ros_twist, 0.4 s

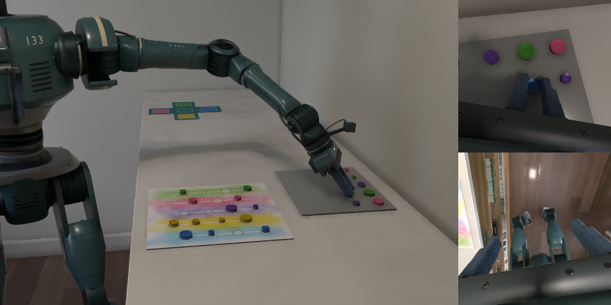R 347 -61 281, 0 0 -100, 0 -100 0, 110. L 453 714 23, 38 43 -82, 75 -67 0, 20. Base. Camera 1334 -53 510, -85 42 -33, 45 90 0

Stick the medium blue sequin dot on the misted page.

right_twist: {linear: {x: 0.000, y: 0.000, z: 0.000}, angular: {x: 0.00, y: 0.00, z: 0.00}}
right_gripper: {position: 0.110}
left_twist: {linear: {x: -0.001, y: -0.001, z: 0.018}, angular: {x: 0.00, y: 0.00, z: 0.00}}
left_gripper: {position: 0.015}
cmd_vel: {linear: {x: 0.000, y: 0.000}, angular: {z: 0.000}}
